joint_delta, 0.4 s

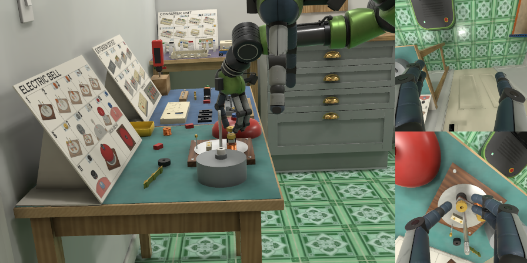R joints 3 -5 92 -33 -63 -121, 467 -291 892, 0 1 -100, -61 79 1, 35, tips 0 -26 144, 12 27 146, -12 27 146. L joints 0 -4 128 -43 -110 -120, 411 290 1115, 0 0 -100, 17 98 0, 126, tips 0 75 145, 12 -74 147, -12 -74 147. Torso joints 809. Base. Camera 489 917 1255, 6 -95 -30, -100 -4 -6

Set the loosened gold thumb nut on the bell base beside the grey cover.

R494508490490496521485t500512497i500490499m500490499 B500500500
